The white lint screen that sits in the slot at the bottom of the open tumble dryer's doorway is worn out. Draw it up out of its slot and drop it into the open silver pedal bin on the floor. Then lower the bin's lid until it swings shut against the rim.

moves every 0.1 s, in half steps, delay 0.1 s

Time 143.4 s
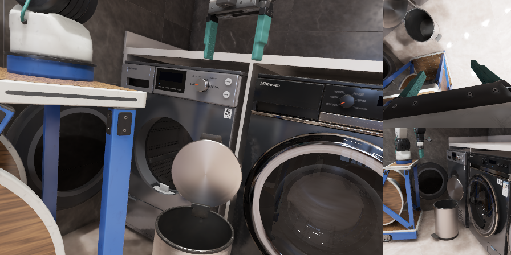C510 R518485374500600500567500426110

hold
R500504504
R498508510
R493518522502500502500
R491530534
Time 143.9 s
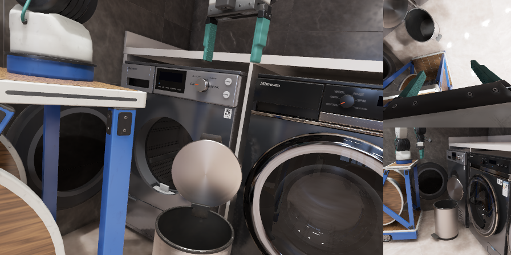C510 R517487377499600501567501426110

R490542548502498504500
R485552561502498504497
R483560569502498504500
R481564575502498504500
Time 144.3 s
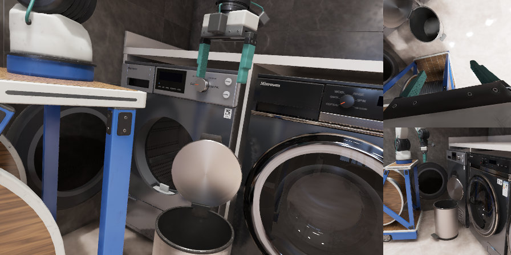C510 R514497388497600501567503426107

R478566579500498504500
R477566579500498504500
R475564579500498502500
R473564579498498502496
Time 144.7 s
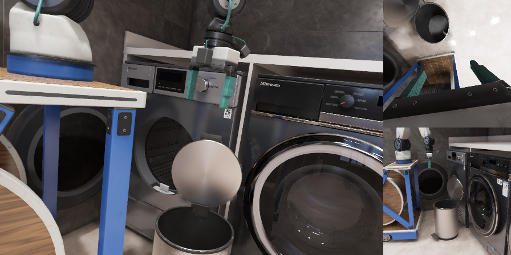C510 R509514408493600500569505427107

R471564577498496500500
R469564577498496498495
R467562577
R465562577500498498500
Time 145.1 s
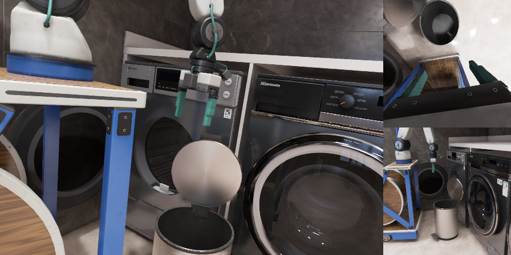C510 R502528425494600498570503429102

R461562574502498496500
R459562574502496496500
R459560572502496496500
R457560572502498494497
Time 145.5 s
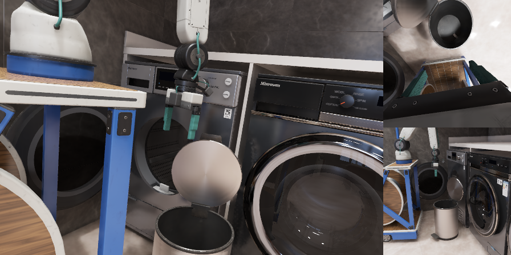C510 R493542442497600498572501431102

R455562570504498492500
R453562570506498492495
R453562570506498492500
R455562570508496492500
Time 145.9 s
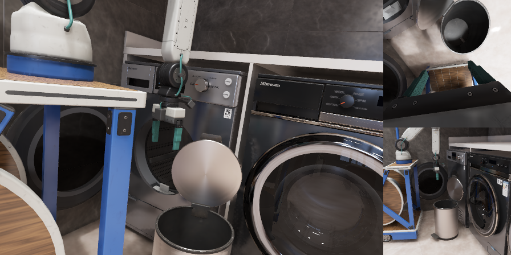C510 R482557457502600501573499432097

R455564570510496490500
R455564572512498491497
R459564572514498491500
R463566574516496491500
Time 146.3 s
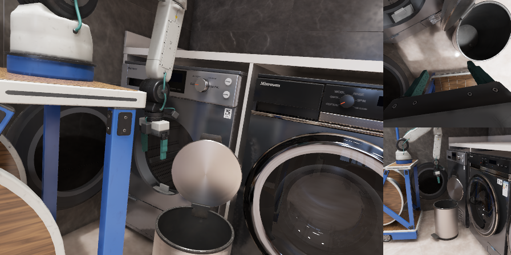C510 R473569471509599508574499433094

R467566577517496489500
R473566579519496487500
R478564581521496487500
R484564583521496487496
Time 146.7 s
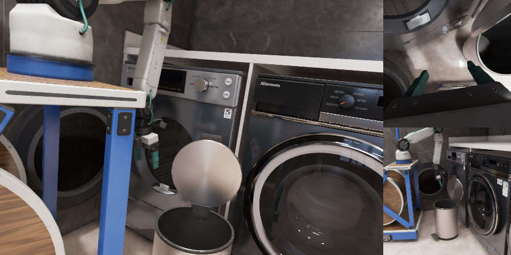C510 R466585489517596522576501435094

R492562586523494485500
R500562586523494485495
R508562588523494485500
R514560589523494483500
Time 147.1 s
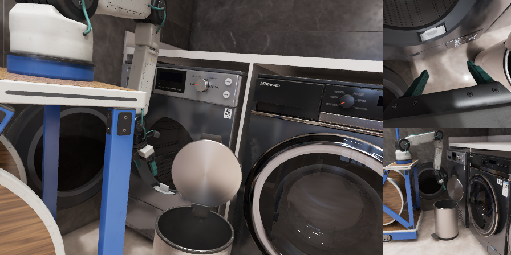C510 R465599508526589538579502439092

R520556587523494483500
R526556587523494483497
R530556583521494483500
R533552578521494485500
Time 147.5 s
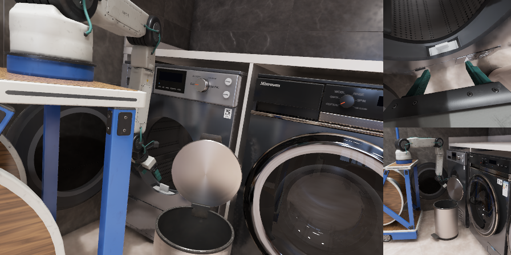C510 R470614530536576555582502443086

R531544565519494487500
R528536551515494489500
R522524535510496490500
R517514521506498494500
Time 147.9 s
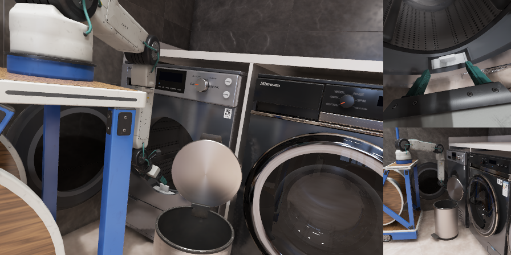C510 R476622541540566564585500447086

R510508510
hold
hold
R502500502
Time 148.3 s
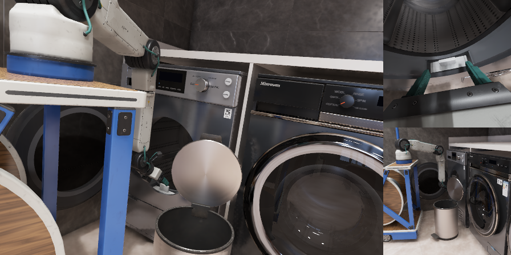C510 R477623543540565565585500447086

R504504506
R508510510
R513522521
R517532531
